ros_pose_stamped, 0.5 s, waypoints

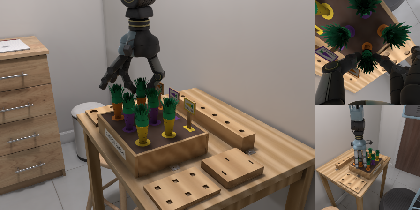R 426 313 145, 0 0 -100, -79 61 0, 26, tips 0 -27 175, 30 113 166, 0 22 178, -30 113 166. Camera 217 -503 472, 28 87 -42, 95 -31 0
pose: {position: {x: 0.4258, y: 0.3132, z: 0.1451}, orientation: {x: 0.440, y: -0.898, z: 0.000, w: 0.002}}
gripper: {position: 0.0263}
thumb: {thumb_x: 0.0000, thumb_y: -0.0275, thumb_z: 0.1754}
index: {index_x: 0.0303, index_y: 0.1129, index_z: 0.1658}
middle: {middle_x: 0.0000, middle_y: 0.0221, middle_z: 0.1779}
ring: {ring_x: -0.0303, ring_y: 0.1133, ring_z: 0.1661}

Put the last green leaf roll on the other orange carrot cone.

pose: {position: {x: 0.4258, y: 0.3127, z: 0.1381}, orientation: {x: 0.440, y: -0.898, z: -0.001, w: 0.001}}
gripper: {position: 0.0311}
thumb: {thumb_x: 0.0000, thumb_y: -0.0307, thumb_z: 0.1755}
index: {index_x: 0.0303, index_y: 0.1130, index_z: 0.1657}
middle: {middle_x: 0.0000, middle_y: 0.0252, middle_z: 0.1780}
ring: {ring_x: -0.0303, ring_y: 0.1136, ring_z: 0.1658}
